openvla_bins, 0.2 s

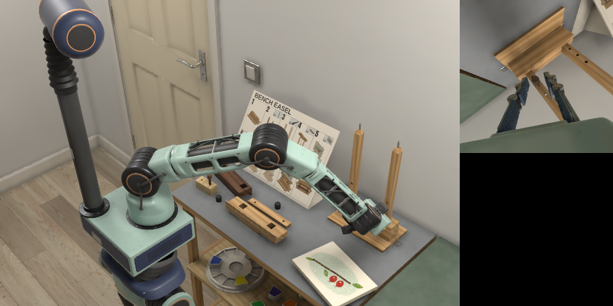R 473 197 1788, 38 6 92, -63 -71 31, 40. Base. Camera 1350, -4 -81 -58

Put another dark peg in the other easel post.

127 128 126 128 128 128 75 128 128 128
